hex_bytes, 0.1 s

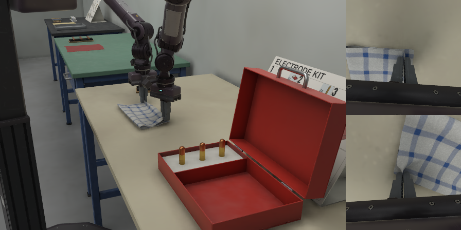R -32 490 1277, 0 100 0, -75 0 66, 2. L -130 491 1482, -1 100 0, 91 1 40, 3. Base. Camera 1333, 0 35 94, 100 1 0

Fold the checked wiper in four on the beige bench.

7FC7FE806800800800FFF7FF80480D800800800FCF800800800
